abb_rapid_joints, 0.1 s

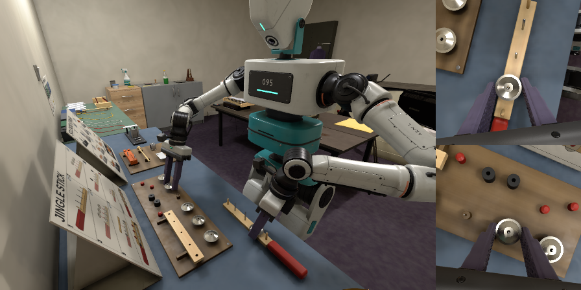R joints 52 39 -65 109 -130 86 46, 489 -152 808, 29 7 -95, 25 -97 0, 42. L joints 28 63 -46 127 -112 75 -17, 362 207 802, 12 -30 -95, -93 -37 0, 44. Torso joints 346. Base. Camera 716 539 1283, -50 -76 -40, -83 56 -1
T_ROB_R: MoveAbsJ [52.0,39.1,-64.6,108.7,-130.1,86.1,46.0], vmax, fine, tool0;
T_ROB_R: g_MoveTo 42.0;
T_ROB_L: MoveAbsJ [28.0,63.0,-45.6,126.5,-112.1,74.8,-16.8], vmax, fine, tool0;
T_ROB_L: g_MoveTo 43.8;
Set_torso [345.7];
Set_base [0.0,0.0,0.0];

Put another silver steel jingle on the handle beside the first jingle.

T_ROB_R: MoveAbsJ [52.2,39.2,-64.5,108.9,-129.9,86.5,46.0], vmax, fine, tool0;
T_ROB_R: g_MoveTo 33.1;
T_ROB_L: MoveAbsJ [28.0,63.1,-45.6,126.5,-112.0,74.8,-17.1], vmax, fine, tool0;
T_ROB_L: g_MoveTo 33.6;
